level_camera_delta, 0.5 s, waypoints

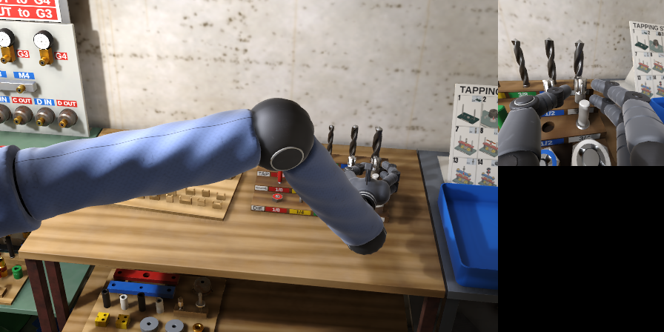R 343 867 1382, 31 10 95, 95 1 -31, 33, tips 0 -28 176, 15 27 178, -15 27 178. Base. Camera 967, 0 53 85, 100 -1 0

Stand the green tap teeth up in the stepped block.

R470470480500499500537t500481500i500519500m500519500 B500500500
